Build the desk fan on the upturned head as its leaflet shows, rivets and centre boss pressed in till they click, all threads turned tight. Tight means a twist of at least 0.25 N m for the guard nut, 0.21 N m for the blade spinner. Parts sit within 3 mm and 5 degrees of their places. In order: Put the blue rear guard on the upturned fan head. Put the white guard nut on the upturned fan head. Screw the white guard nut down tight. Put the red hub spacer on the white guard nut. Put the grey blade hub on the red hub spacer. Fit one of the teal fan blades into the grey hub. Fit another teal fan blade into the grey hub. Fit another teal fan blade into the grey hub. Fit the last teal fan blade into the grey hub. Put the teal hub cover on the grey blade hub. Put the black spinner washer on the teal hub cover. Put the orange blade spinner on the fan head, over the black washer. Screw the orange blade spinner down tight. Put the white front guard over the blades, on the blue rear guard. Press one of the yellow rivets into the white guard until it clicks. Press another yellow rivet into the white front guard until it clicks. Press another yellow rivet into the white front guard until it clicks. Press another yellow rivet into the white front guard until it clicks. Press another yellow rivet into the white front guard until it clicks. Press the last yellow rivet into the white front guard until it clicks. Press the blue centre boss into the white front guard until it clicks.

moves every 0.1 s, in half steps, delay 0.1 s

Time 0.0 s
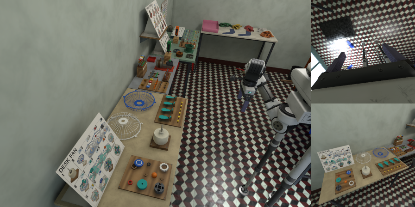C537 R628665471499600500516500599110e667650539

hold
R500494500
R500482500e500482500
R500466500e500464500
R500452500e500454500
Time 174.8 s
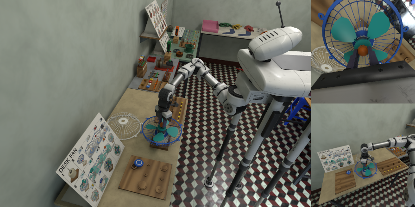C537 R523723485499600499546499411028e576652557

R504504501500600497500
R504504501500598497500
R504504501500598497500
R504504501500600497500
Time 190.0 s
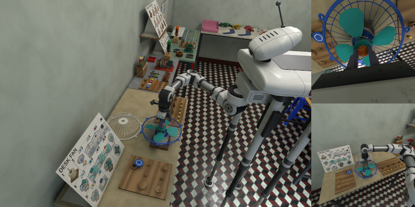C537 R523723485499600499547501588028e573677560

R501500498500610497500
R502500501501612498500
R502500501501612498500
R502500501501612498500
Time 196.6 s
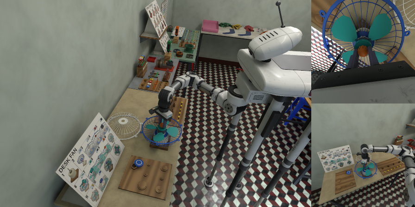C537 R523724485500600499434501575028e572680560

R501500498500546500500
R501500498501586498500
R501500498501606498500e498496499
R501500498501610498500
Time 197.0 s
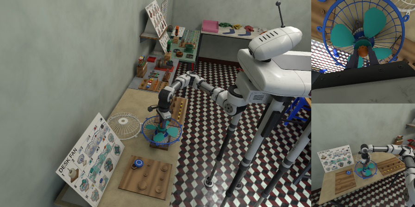C537 R523724485500600499478501598028e572679560

R501500498500612497500
R501500498500612497500
R501500498501612498500
R501500498501612498500
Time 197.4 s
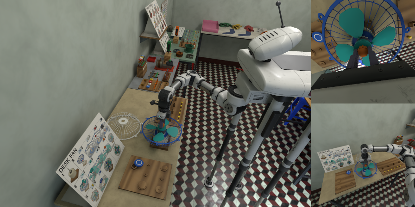C537 R523724485500600499547501588028e572677560

R503500500501612498500
R503500500500610497500
R503500500500610497500
R503500500500612497500
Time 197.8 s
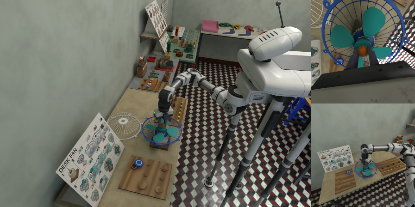C537 R523724485499600499598501518028e573673560

R503500500500612497500e500488497
R503500500500612497500
R503500500500610497500
R503500500500610497500
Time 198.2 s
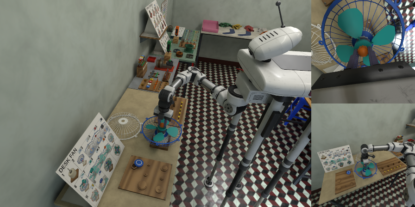C537 R523724485499600499586501449028e574671560

R503500500500612497500
R503500500498612496500
R503498500498612496500
R503498500500610497500
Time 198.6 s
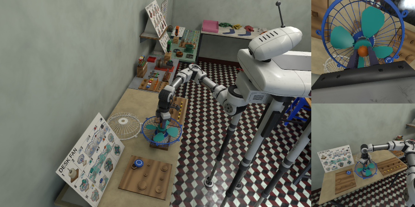C537 R523724485499600499513499401028e574664559

R503498500500610497500e503480497
R503498500500612497500
R503498500500612497500
R503498500498612499500
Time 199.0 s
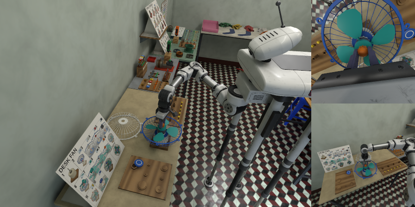C537 R523724485499600499438499422028e575659559

R503498500498612499500
R503498500500610497500e504478495
R503498500500610497500
R503498500500604497500
